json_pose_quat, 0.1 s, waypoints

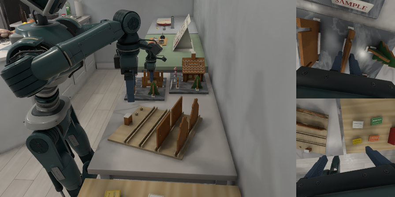R 401 -359 385, 0 0 -100, 0 -100 0, 110. L 479 459 73, 0 0 -100, -12 -99 0, 20. Base. Camera 455 -1082 722, 0 89 -46, 100 -2 -4
{"right": {"position": [0.401, -0.359, 0.385], "rotation": [0.000, 1.000, 0.000, 0.000], "gripper": 0.110}, "left": {"position": [0.479, 0.459, 0.073], "rotation": [0.001, 0.998, -0.063, 0.000], "gripper": 0.020}, "base": [0.000, 0.000, 0.000]}

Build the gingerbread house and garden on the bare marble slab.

{"left": {"position": [0.478, 0.459, 0.085], "rotation": [-0.001, 0.998, -0.066, 0.003], "gripper": 0.021}}
